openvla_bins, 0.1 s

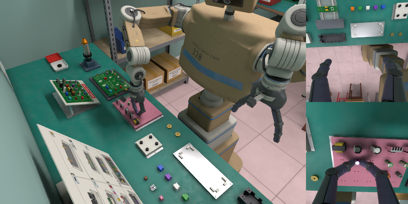R -72 46 1055, 0 73 68, -60 -55 58, 9, tips 0 -12 147, 0 14 147. L 309 62 662, 0 73 68, -59 -55 59, 126, tips 0 75 146, 0 -74 147. Base. Camera 787, 0 -73 -68

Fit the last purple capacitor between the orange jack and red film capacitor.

128 128 128 128 128 128 0 128 131 126 128 124 126 128 128 128 128 128 128 255 128 128 128 128 128 128 128 128 128
